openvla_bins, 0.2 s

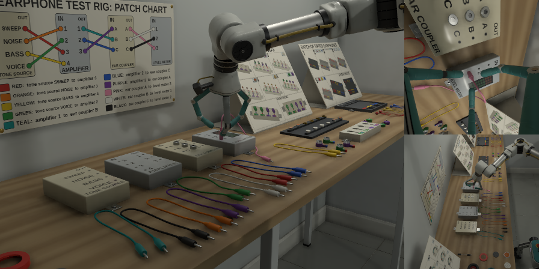R 51 4 1098, -3 81 58, -9 -58 81, 44, tips 0 -27 168, 25 15 170, -25 15 171. Base. Camera 318, 0 -97 -25

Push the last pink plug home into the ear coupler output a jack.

128 122 127 102 129 125 99 128 121 146 131 130 143 121 132 144 128 128 128
